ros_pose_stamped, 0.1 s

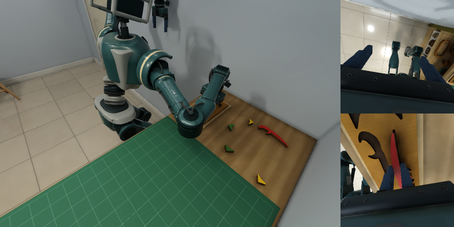R 219 -419 45, -5 7 -100, 1 -100 -7, 16. L 394 185 270, 0 0 -100, 0 -100 0, 110. Base. Camera -340 -719 578, 50 52 -70, 74 -67 4
right_pose: {position: {x: 0.2192, y: -0.4185, z: 0.0446}, orientation: {x: -0.999, y: -0.006, z: 0.027, w: 0.035}}
right_gripper: {position: 0.0164}
left_pose: {position: {x: 0.3936, y: 0.1846, z: 0.2696}, orientation: {x: 1.000, y: 0.000, z: 0.000, w: 0.000}}
left_gripper: {position: 0.1100}
base: {forward: 0.0000, left: 0.0000, turn_left: 0.000}

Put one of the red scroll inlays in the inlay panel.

right_pose: {position: {x: 0.2192, y: -0.4188, z: 0.0416}, orientation: {x: -0.999, y: -0.007, z: 0.024, w: 0.047}}
right_gripper: {position: 0.0133}
base: {forward: -0.0001, left: 0.0002, turn_left: 0.000}
